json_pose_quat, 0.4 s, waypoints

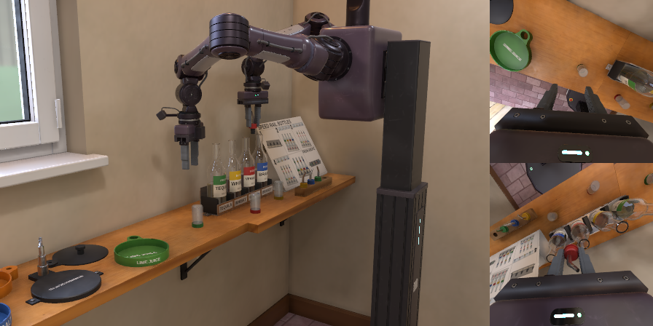R 466 -50 290, 0 0 -100, 37 93 0, 27. L 424 369 212, 0 0 -100, 26 -97 0, 54. Base. Camera -502 1476 496, 54 -82 -19, -84 -55 0
{"right": {"position": [0.466, -0.050, 0.290], "rotation": [0.000, -0.186, -0.983, 0.002], "gripper": 0.027}, "left": {"position": [0.424, 0.369, 0.212], "rotation": [0.002, 0.991, 0.132, 0.000], "gripper": 0.054}, "base": [0.000, 0.000, 0.000]}

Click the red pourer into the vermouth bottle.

{"right": {"position": [0.479, -0.021, 0.287], "rotation": [-0.001, -0.158, -0.987, 0.001], "gripper": 0.000}, "left": {"position": [0.424, 0.368, 0.212]}}
